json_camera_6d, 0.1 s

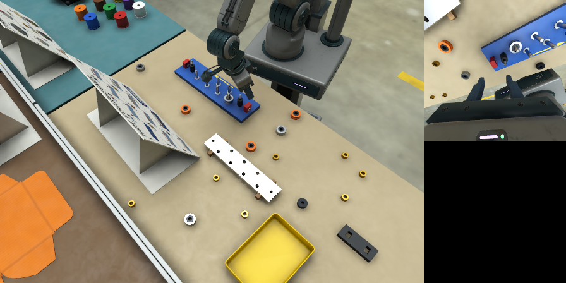R 110 -168 1018, 36 40 84, -38 -76 52, 48. Base. Camera 883, -4 -55 -83
{"arm": {"position": [0.110, -0.168, 1.018], "rotation": [-0.850, 0.511, 0.125, -0.381, -0.762, 0.524], "gripper": 0.048}, "base": [0.000, 0.000, 0.000]}

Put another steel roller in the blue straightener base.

{"arm": {"position": [0.157, -0.138, 0.999], "rotation": [-0.859, 0.493, 0.140, -0.355, -0.769, 0.531], "gripper": 0.048}, "base": [0.000, 0.000, 0.000]}
